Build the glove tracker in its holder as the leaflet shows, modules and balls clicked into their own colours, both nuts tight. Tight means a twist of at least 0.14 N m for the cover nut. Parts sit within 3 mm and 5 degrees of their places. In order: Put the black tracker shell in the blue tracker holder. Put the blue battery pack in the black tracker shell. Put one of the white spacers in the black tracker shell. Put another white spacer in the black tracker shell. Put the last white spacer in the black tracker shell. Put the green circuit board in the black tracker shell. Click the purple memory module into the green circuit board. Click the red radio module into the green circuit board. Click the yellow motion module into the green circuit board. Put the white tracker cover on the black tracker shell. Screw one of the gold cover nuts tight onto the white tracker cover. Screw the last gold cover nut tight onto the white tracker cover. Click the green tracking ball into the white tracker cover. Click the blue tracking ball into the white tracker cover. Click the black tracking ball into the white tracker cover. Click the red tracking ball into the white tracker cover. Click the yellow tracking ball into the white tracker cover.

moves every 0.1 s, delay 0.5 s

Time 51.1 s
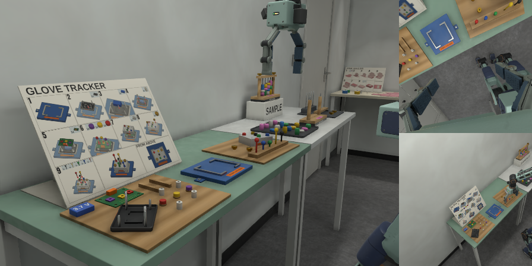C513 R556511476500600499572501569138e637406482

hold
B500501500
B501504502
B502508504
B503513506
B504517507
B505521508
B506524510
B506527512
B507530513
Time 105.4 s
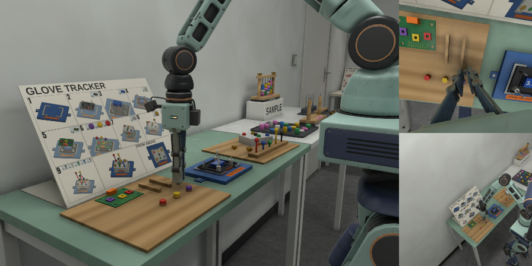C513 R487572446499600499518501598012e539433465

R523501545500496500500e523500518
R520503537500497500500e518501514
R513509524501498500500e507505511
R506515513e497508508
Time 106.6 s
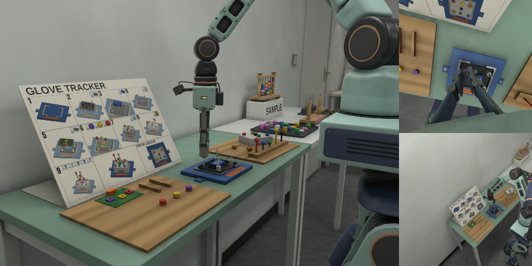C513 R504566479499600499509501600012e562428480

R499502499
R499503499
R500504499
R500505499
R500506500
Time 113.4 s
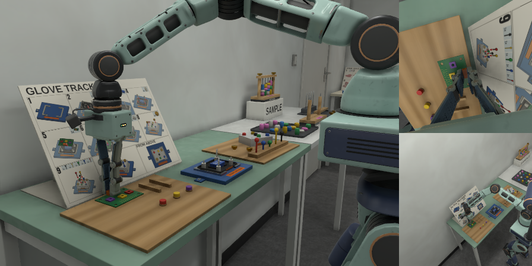C513 R448576433500600498416501554011e519463465

R508466505500510500500
R515467510500519500500e519472507
R523477514500528500500
R530489519500538500500
R536497522500545499500
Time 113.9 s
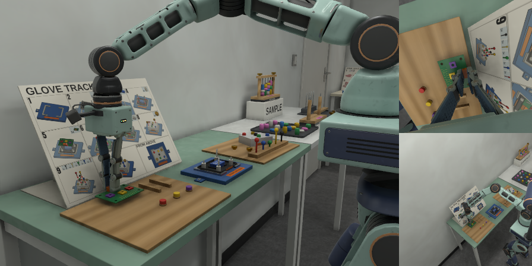C513 R449573433499600498416501555011e520461465

R540500525499550499500
R540500525499551499500
R541500526500552499500e525473495
R541500526500552499500e524475493
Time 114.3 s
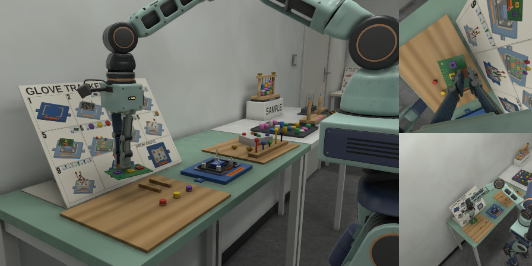C513 R456561438498600499439500580011e528449468

R542500526500553500500e523476491
R541500526500552500500e521479490
R542500526500553499500e519482489
R542500526500553499500e518484490
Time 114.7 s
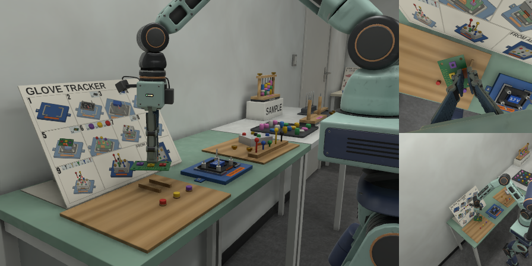C513 R473560449498600499510501600011e539435467

R541500525500552499500
R539500525500551500500
R537500523500548500500
R533500520500542499500
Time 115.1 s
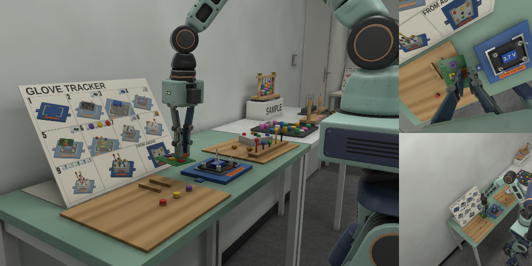C513 R491560461498600501578501562011e549424463

R526500516500533499500
R518501512500523499500
R511504506500513499500
R505506503501506500500
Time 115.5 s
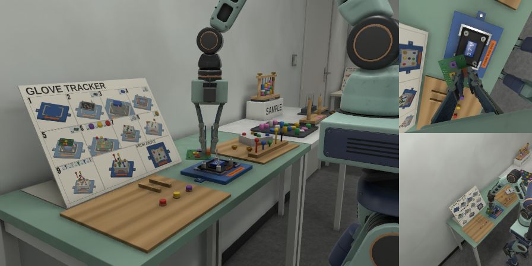C513 R508560473499600501599501489011e557418459

R501505501
R500504500
R500504501500500499500
hold
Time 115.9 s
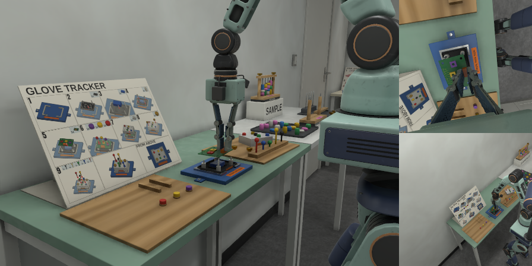C513 R519561479500600501585500447011e560416458

hold
hold
R500503501
hold
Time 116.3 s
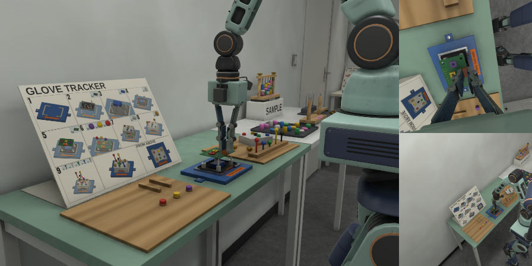C513 R519562479499600501583501445011e560416459

R500502502501500498500
hold
R499504501
R500504500
R500505500
R500505500
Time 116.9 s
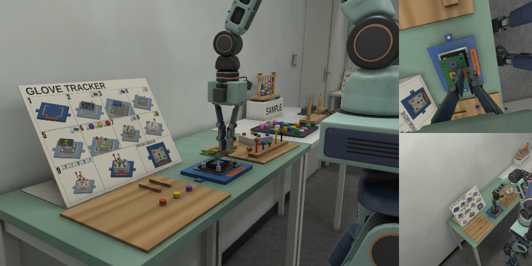C513 R519562480500600501583500444011e560416459

R500505500
R500505500
R500505500
R500505500
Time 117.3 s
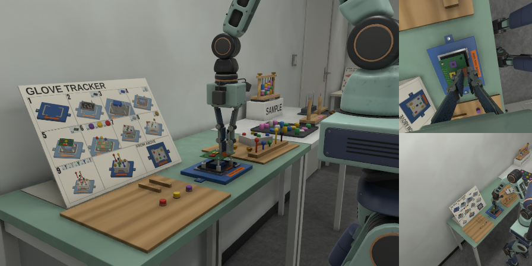C513 R519564480502600502583500444011e558417459

R500505500
R500505500
R500505500
R500505500
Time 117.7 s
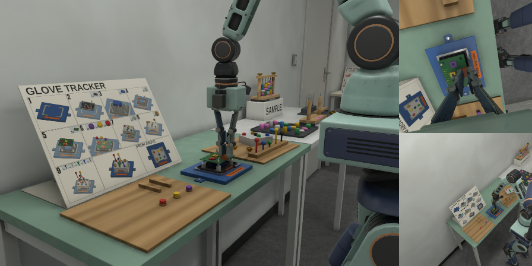C513 R519566480502600502583500445011e556418460

R500504500
R500500500500500500500
hold
hold
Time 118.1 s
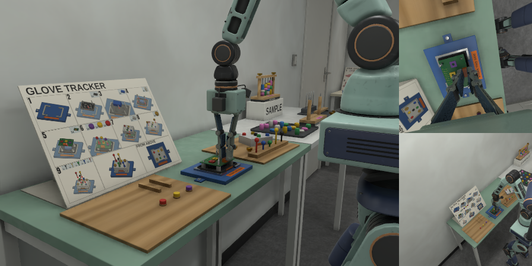C513 R519568480502600502583500445011e555420461

hold
hold
hold
R500500500500500500515
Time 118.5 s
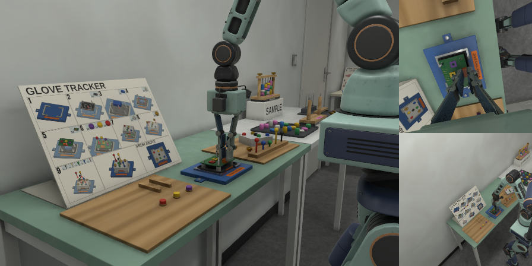C513 R519568480501600501583500445011e555420461

R500500500500500500509
hold
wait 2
R500495500
R499488499
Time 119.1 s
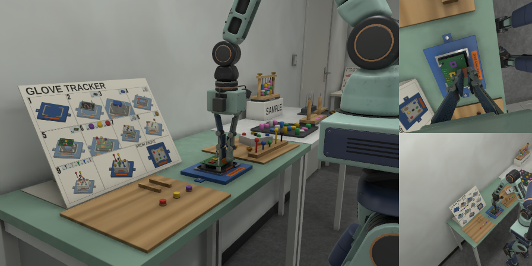C513 R519568480501600501583500445012e555420461

R497483495500497500500
R494483490500492500508
R486489478500483500500
R478496468500474500500
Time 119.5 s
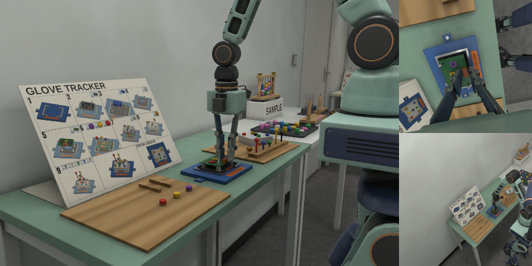C513 R519568480501600501583500445020e555420461

R474500460500469499500
R472501458500467500500
R472503457499467500500
R472507457499467500500
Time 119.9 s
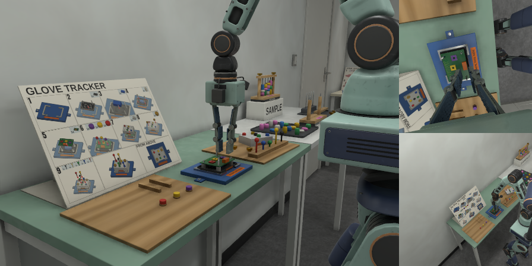C513 R517561477501600502588500452022e559416458

R473517461499469501500e474515499
R477525465499473501500e470520500
R484523476499481500500e475518499
R491515487500490501500e485511499
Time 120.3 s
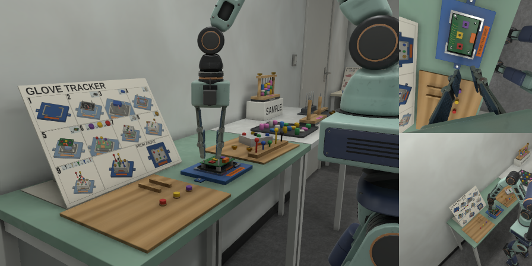C513 R506561459500600502600500497028e554417452

R497508495e494505500
Re498502500
R500501500499500500500
hold
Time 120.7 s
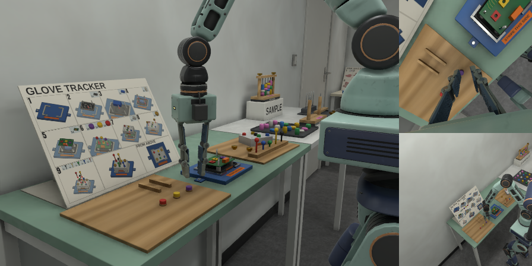C513 R496569443500600501592500540028e543423451

R500500501
hold
hold
R499503500
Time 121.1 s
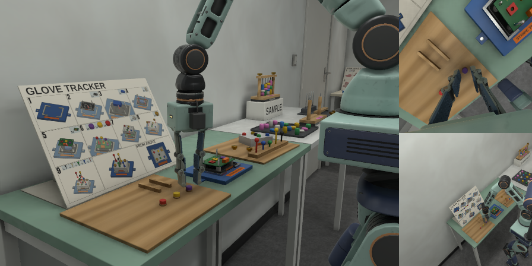C513 R494572441499600501590500545028e539426450

R499506501
R499507501
R499506500
R500504499
hold
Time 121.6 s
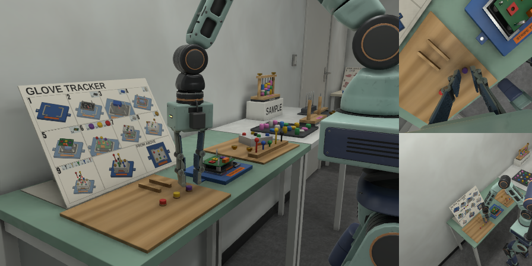C513 R494572441499600501589500545028e539426451

R501501500
R500500500500500500479
R500500500
hold
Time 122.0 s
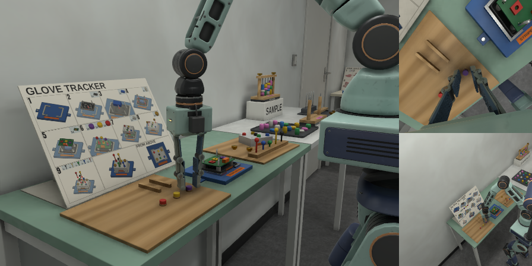C513 R494575441499600501589500545028e537428451

hold
R500501500
hold
hold
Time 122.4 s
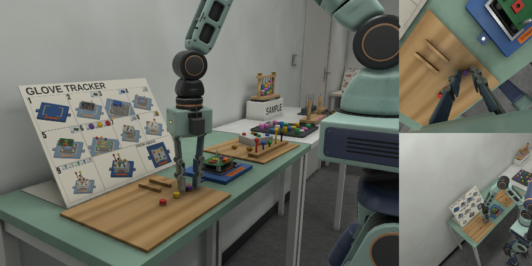C513 R494575441499600501589500545025e537428451

hold
R500496500
R501488502
R504475508500498500500
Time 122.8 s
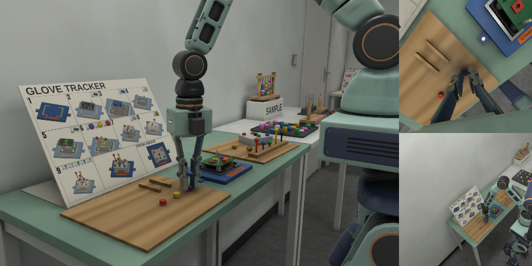C513 R494575441499600501589500545014e537428451

R508466516500496500500
R516469529500493500500
R522478541500490499500
R526489550499487499500
R527497553499486499500
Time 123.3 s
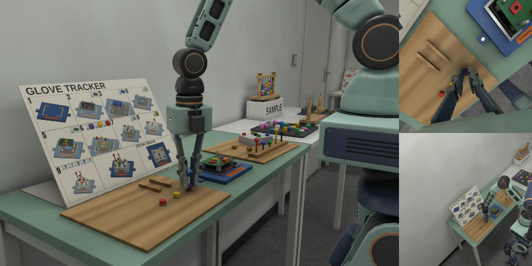C513 R494573441499600501589500545014e538427451

R527500554500487499500
R527500553501487499500e526502526
R525500547501488500500
R521502540500489500500
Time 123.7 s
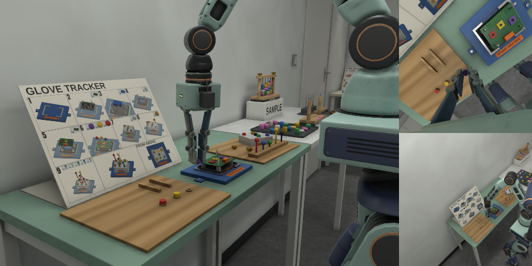C513 R500560453498600501584501554014e553419456

R514509527500493499500
R507516514501496499500
R502516505
R500512501
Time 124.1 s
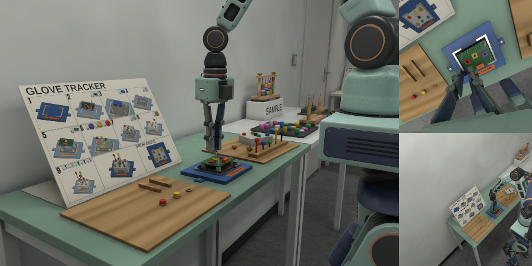C513 R511559476499600500572501570014e564419468

R500506500
R500503500
hold
hold
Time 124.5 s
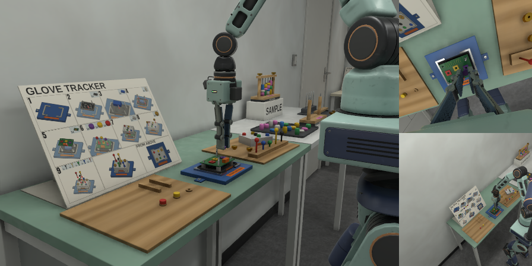C513 R518563489499600500563501577014e569422476

hold
hold
R499501500
R499503499
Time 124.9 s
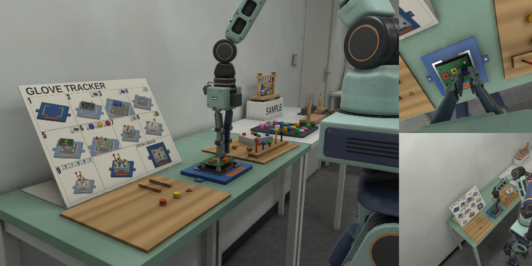C513 R518567489500600500563500578014e566423477

R499504499
R500505500
R500505501
R500504500
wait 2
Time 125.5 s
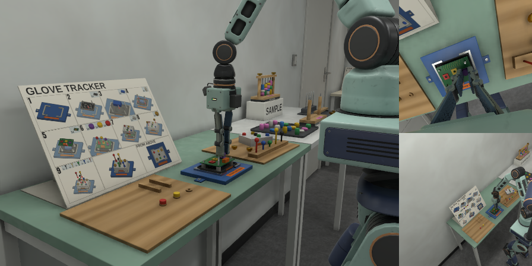C513 R518568489499600500563500578014e566424477

R500500500
hold
hold
hold
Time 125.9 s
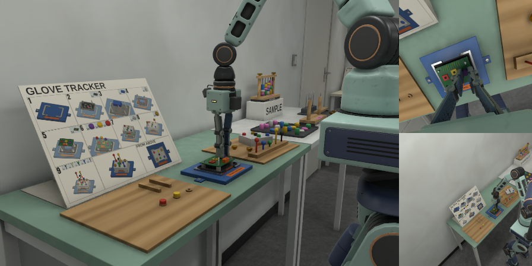C513 R518569489499600500563500578014e565425477

R500501500500500500515
R500500500500500500509
hold
R499500500
R500498500
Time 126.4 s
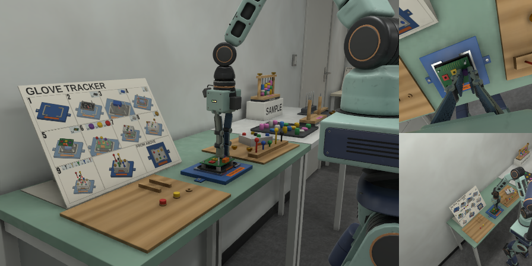C513 R518569489499600500563500578014e565425477

R500493500
R500487499
R498482496
R493481488500498500505
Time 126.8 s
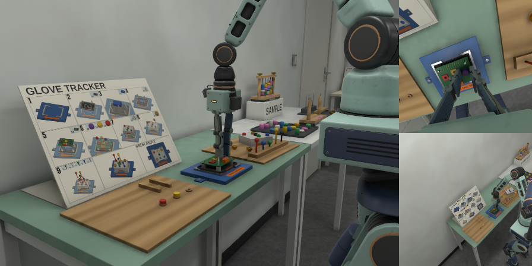C513 R518569489499600500563500578023e565424477

R486489474500496500500
R478497461500494500500
R473500453500492500500
R470500448499491500500
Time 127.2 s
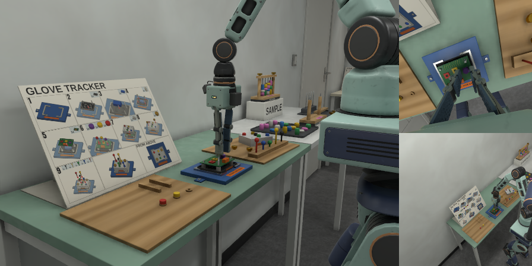C513 R518565489499600501563500578023e566423476

R469500446499491500500e476504486
R469500445500491500500e474506485
R469500445500491501500
R469501446500491501500
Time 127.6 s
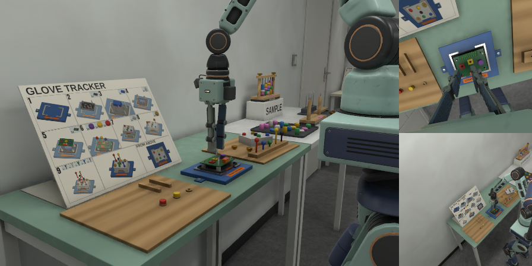C513 R510561476499600501558500582028e565420470

R470504446499491500500
R470510448499492500500
R473520453500493501500
R480524464500494501500
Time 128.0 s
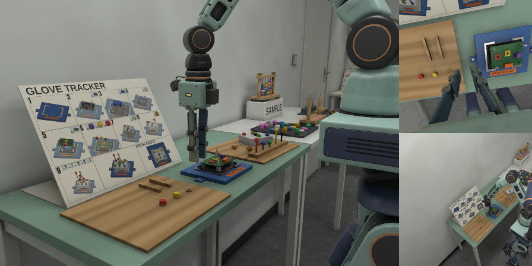C513 R497561452499600501546500589028e553421462

R488519479e481517494
R494512491499499501500e490510500
R498505498
R499502499
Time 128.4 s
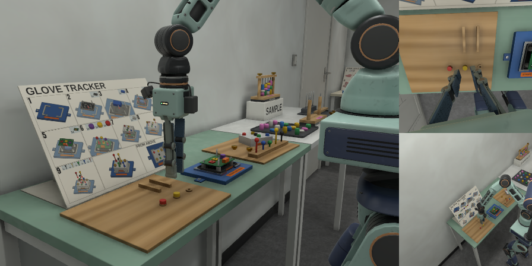C513 R484564429500600500534500594028e540426453

hold
hold
hold
R500504501500499500500
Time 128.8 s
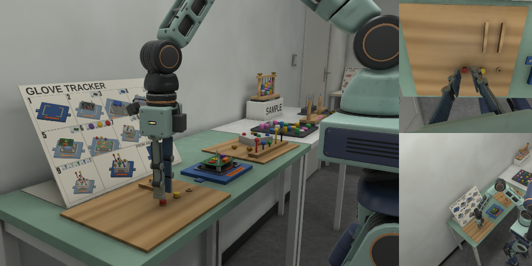C513 R480571420499600500530500595028e531434449

R500508500
R500509499
R500508499
R500505500
hold
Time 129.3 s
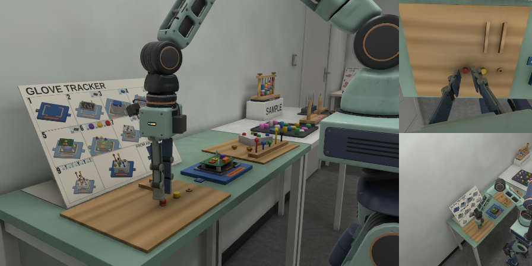C513 R480572420499600500530500595028e530434449

hold
R501500500500500500479
hold
R500500500
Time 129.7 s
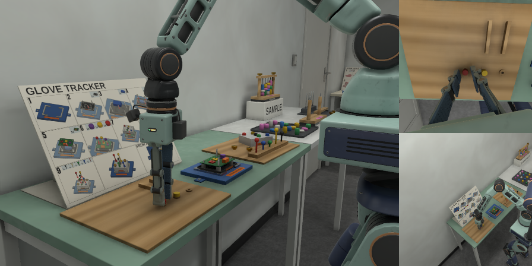C513 R480575420499600500529500596028e528436448

hold
hold
hold
hold
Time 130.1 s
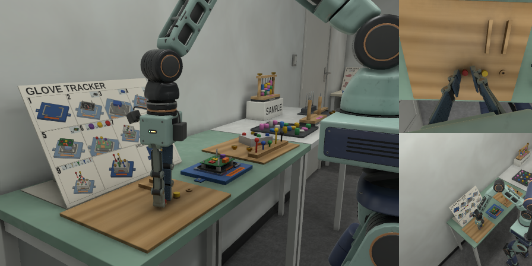C513 R480576420499600500529500596026e528436448

hold
R500496500
R501489501
R504476507
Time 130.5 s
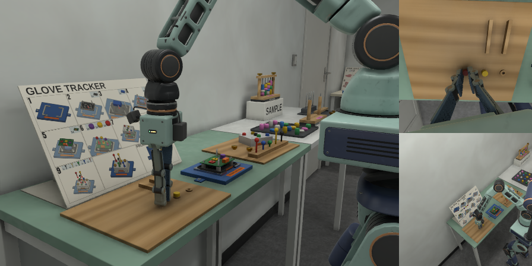C513 R480576420499600500529500596014e528436448

R508466515
R515468529
R521477540
R525488548e531487524
R528496552500499499500e529491525
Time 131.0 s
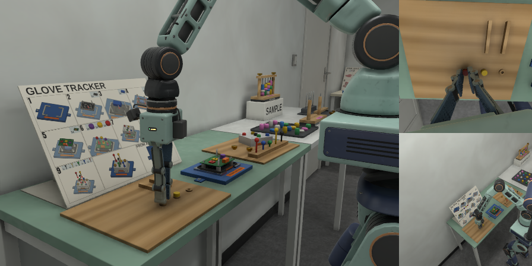C513 R480573420499600500529500596014e529435449

R528500553e526494523
R527501552e525495521
R528501553e526496520
R528500552e526498519
